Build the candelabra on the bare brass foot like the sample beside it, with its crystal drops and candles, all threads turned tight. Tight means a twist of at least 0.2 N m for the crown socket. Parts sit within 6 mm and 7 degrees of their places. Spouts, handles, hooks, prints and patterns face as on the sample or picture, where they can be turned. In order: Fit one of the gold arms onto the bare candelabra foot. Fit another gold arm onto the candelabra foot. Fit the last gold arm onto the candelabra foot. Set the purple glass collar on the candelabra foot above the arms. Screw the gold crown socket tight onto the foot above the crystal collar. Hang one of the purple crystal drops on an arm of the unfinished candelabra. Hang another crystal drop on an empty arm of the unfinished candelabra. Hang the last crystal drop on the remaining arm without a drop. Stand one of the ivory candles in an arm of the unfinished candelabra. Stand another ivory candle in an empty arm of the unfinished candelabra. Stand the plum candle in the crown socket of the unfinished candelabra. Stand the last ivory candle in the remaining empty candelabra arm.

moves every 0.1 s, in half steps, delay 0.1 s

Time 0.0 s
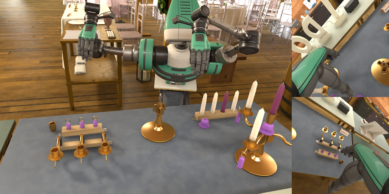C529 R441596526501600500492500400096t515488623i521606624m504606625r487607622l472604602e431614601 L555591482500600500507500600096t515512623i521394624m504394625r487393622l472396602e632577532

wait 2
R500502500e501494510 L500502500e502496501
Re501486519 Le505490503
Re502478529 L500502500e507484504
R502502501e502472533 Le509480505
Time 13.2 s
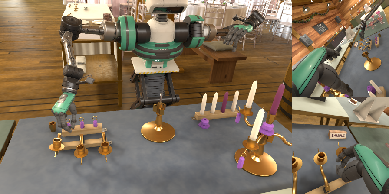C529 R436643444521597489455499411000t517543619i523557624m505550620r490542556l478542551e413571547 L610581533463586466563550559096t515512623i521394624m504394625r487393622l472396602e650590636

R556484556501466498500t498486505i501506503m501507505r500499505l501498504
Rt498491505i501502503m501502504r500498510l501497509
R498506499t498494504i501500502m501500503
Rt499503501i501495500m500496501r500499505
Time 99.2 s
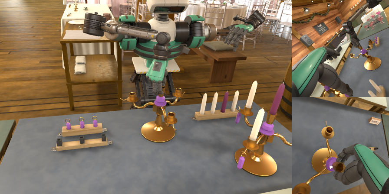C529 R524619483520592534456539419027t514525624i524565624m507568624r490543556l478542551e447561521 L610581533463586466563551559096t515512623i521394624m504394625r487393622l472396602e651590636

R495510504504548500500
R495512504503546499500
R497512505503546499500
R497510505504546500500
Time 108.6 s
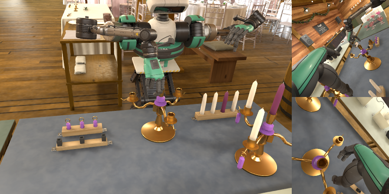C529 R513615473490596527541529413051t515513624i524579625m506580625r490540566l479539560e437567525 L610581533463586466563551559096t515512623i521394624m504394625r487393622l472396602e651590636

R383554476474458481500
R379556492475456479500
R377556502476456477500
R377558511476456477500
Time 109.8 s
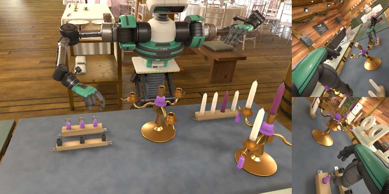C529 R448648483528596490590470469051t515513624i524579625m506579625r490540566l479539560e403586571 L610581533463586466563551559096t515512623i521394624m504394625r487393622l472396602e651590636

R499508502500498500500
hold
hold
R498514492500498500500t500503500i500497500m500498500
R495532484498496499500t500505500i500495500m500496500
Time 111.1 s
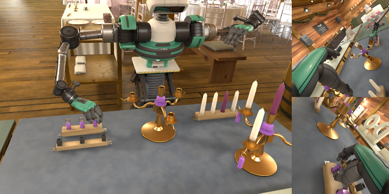C529 R447665481529595490591469472031t515523624i524569625m506570625r490540566l479539560e405588562 L610581533463586466563550559096t515512623i521394624m504394625r487393622l472396602e651590636

Rt500504500i500496500m500496500
Rt500504500i500496500m500496500
Rt500504500i500496500m500496500
Rt500504500i500496500m500496500
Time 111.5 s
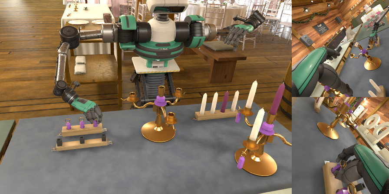C529 R447665481529595490591470472022t515528624i524564625m506565625r490540566l479539560e405588562 L610581533463586466563551559096t515512623i521394624m504394625r487393622l472396602e651590636

Rt500504500i500496500m500496500
Rt500505500i500495500m500496500
Rt500499500i499500500m500496500
Rt500502499i499499500m500499500
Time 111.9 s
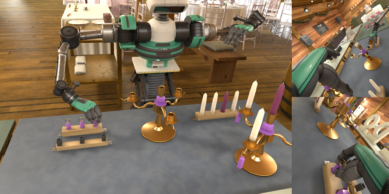C529 R447665481529595490591470472014t515531625i524560626m506560625r490540566l479539560e405588562 L610581533463586466563551559096t515512623i521394624m504394625r487393622l472396602e651590636

Rt501509498i499497499m500498499r500500499l500500499
Rt501513496i499495498m500497498r500500497l501500497
R502496501t501512497
R502480501i499494498m500496498r500500497
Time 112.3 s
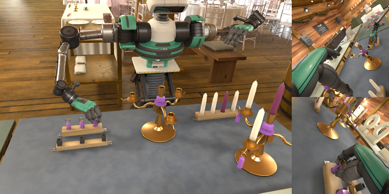C529 R447665481529595490591470472013t515532624i524560625m506560625r490540564l479539558e405588562 L610581533463586466563550559096t515512623i521394624m504394625r487393622l472396602e651590636

R500460500r500500497l500500498
R501446498l500500498
R503436495r500500497l500500498
R510426483l501501498
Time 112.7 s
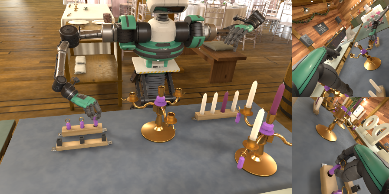C529 R447658481529595490591470472012t515532624i524559625m506559625r491540561l479539555e404587565 L610581533463586466563550559096t515512623i521394624m504394625r487393622l472396602e651590636

R520418468t501512496m499495498r499501497l500501498
R535414446500498500500t501514496i499493498l500501498
R543412428t501515496m500494498l500501498
R552414419r500501499l500501498
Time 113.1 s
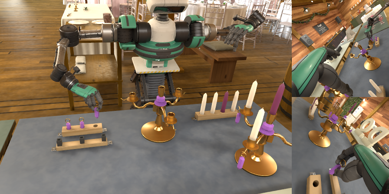C529 R452641474529595490591469473012t515533624i524559625m506559625r490541558l479540553e405586563 L610581533463586466563550559096t515512623i521394624m504394625r487393622l472396602e651590636

R558420418i498492498r500501499
R570434420499498502500r500501499e545482420
R584450423e553478417
R600470428
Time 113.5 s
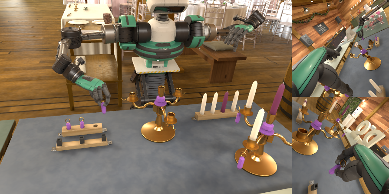C529 R464625457529595491591470473011t515533625i524559626m506559625r490542556l478541551e412584546 L610581533463586466563550559096t515512623i521394624m504394625r487393622l472396602e651590636

R608488434500500500500
R611498436
R613502437498498499500
R613508442
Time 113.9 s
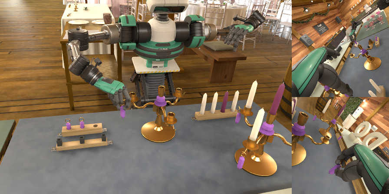C529 R486620443529595492592470474011t515533625i524559626m506559625r490542556l478541551e427582530 L610581533463586466563550559096t515512623i521394624m504394625r487393622l472396602e651590636

R616514448
R616532461
R615548475500498500500
R613560487
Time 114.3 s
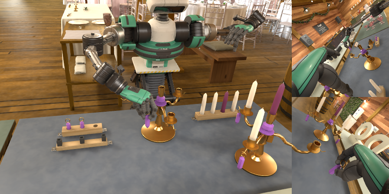C529 R511623432529595492592470475011t514533625i524559626m506559625r490542556l478541551e447584517 L610581533463586466563550559096t515512623i521394624m504394625r487393622l472396602e651590636

R607568498
R593566502
R575562501
R544552499
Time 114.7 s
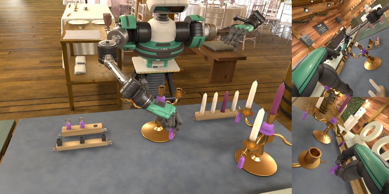C529 R533636430529595493592470476011t514533625i524559626m506559625r490542556l478541551e464591513 L610581533463586466563550559096t515512623i521394624m504394625r487393622l472396602e651590636

R516544500
R502526501498500499500t503514495r500501499
hold
hold
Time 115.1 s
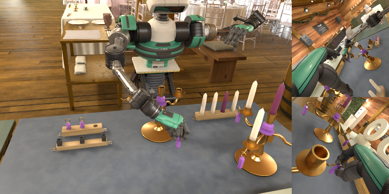C529 R539646430529595493592470476011t515533625i524559626m506559625r490542556l478541551e470596513 L610581533463586466563550559096t515512623i521394624m504394625r487393622l472396602e651590636

hold
R498498503497494501500
R494498506497488501500
R491498509497484501500
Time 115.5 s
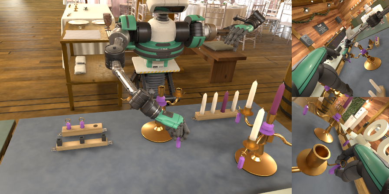C529 R539645431530595492593469478011t515533624i524559626m506559625r490543556l478541551e470596513 L610581533463586466563551559096t515512623i521394624m504394625r487393622l472396602e651590636

R490498510496482503500
R491496511496484503500
R493496508497486501500
R496498507
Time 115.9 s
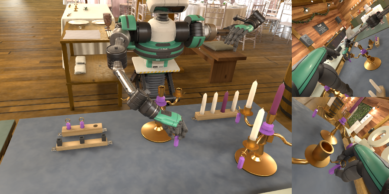C529 R537645433529595493595470490011t515533624i524559626m506559625r490543556l478541551e473596513 L610581533463586466563550559096t515512623i521394624m504394625r487393622l472396602e651590636

R499500506
R497500505t501514496
R497500505
R496502511
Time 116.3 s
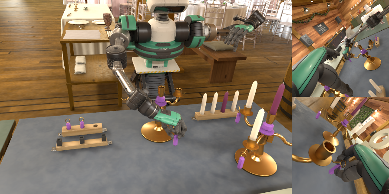C529 R537645434530595494595470493011t515533624i524559626m506559625r490543556l478541551e472596513 L610581533463586466563551559096t515512623i521394624m504394625r487393622l472396602e651590636

R495502518
R495502520
R494502519
R494504519
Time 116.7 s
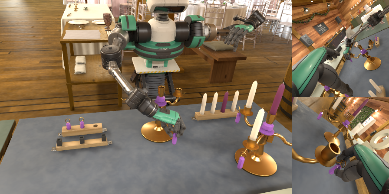C529 R536646437529595494595470493011t515533625i524559626m506559625r490543556l478541551e465596513 L610581533463586466563551559096t515512623i521394624m504394625r487393622l472396602e651590636

R495504518
R497508514
R498512508
R500508504
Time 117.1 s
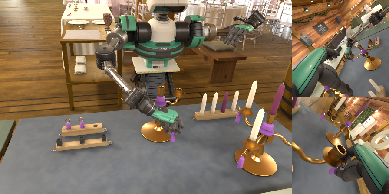C529 R535647440529595494595470493011t515533625i524559626m506559625r490543556l478541551e459597515 L610581533463586466563551559096t515512623i521394624m504394625r487393622l472396602e651590636

hold
hold
Rt501511497i499495498m500496498
Rt500504499i500498499m500499499
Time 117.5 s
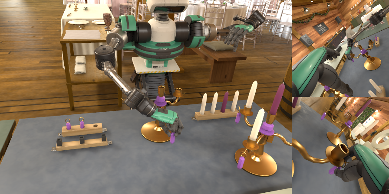C529 R535648441529595494595470493011t515533625i524559626m506559625r490543556l478541551e459598515 L610581533463586466563550559096t515512623i521394624m504394625r487393622l472396602e651590636

R500500500t500499500i500501500m500501500
Rt500499500i500501500m500501500
Rt500498500i499502500m500502500
Rt500498500i500502500m500502500
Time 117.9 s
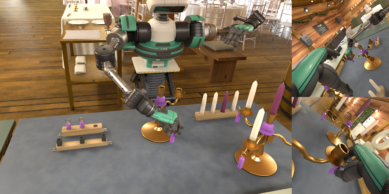C529 R535648441529595494595470493014t515531625i524560626m506560625r490543556l478541551e459598515 L610581533463586466563550559096t515512623i521394624m504394625r487393622l472396602e651590636

Rt500495500i500507500m500506500r500499501l500499501
Rt500490500i500511500m500511500r500499502l501497503
Rt500488499i500514499m500513500r500500505l501498505
Rr500499504
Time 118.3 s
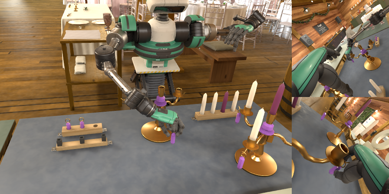C529 R535648441529595494595470493026t515526625i524567626m506567625r490542557l478540552e459598515 L610581533463586466563550559096t515512623i521394624m504394625r487393622l472396602e651590636

Rt500496500i500505500m500505500r500499507
Rl500500502
Rr500499504
Rl500500502
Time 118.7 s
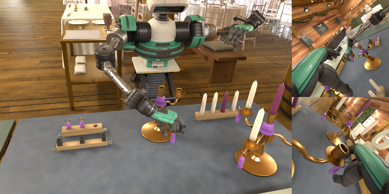C529 R535648441529595494595470493044t515517624i524577625m507576625r490541564l479539556e459598515 L610581533463586466563550559096t515512623i521394624m504394625r487393622l472396602e651590636

R501496498e504490497
R502484488l500500502
R506470473
R507456467
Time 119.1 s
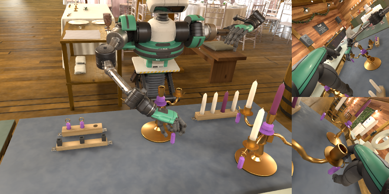C529 R535647440530595494595470493044t515517625i524577625m507576625r490540566l478539558e460596514 L610581533463586466563550559096t515512623i521394624m504394625r487393622l472396602e651590636

R504444468
R484442484501500503500
R458452502500502504500
R422478525501506507500
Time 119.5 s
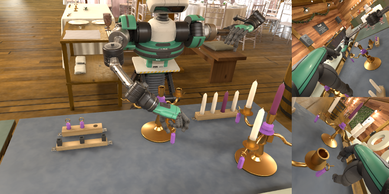C529 R535637434529596494595471493044t515517625i524577625m507576625r490540566l478539559e468592512 L611582533463586466563551559096t515512623i521394624m504394625r487393622l472396602e651590636

R396504543502508508500e370486532
R384516552504508509500e372488545
R384518556504506509500e388490552
R385518555504506509500e401492559
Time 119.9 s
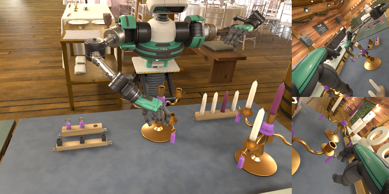C529 R515635441523597493596476488044t515517625i524577625m507576625r490540566l478539559e444588518 L610582533463586466563550559096t515512623i521394624m504394625r487393622l472396602e651590636

R385518555504506509500
R383520554504506509500
R382518551504506509500
R382518551503508511500
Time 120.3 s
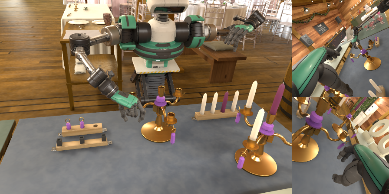C529 R490639453516599494597483483044t515517625i524577625m507576625r490540566l478539559e424587532 L610581533463586466563551559096t515512623i521394624m504394625r487393622l472396602e651590636

R384518552503508511500
R383518554506506510500
R384518552506506510500
R385518550504506509500
